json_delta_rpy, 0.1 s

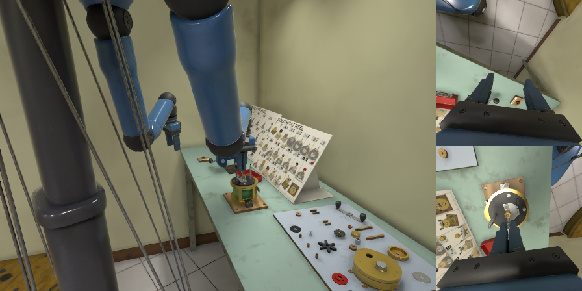R 480 118 142, 0 0 -100, -93 37 0, 8. L 390 504 163, 11 10 -99, 2 99 10, 64. Base. Camera -166 -581 527, 58 76 -30, 79 -61 -3

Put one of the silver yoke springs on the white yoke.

{"right": {"position": {"x": 0.2, "y": -0.2, "z": -2.0}, "grip": 0.07}}
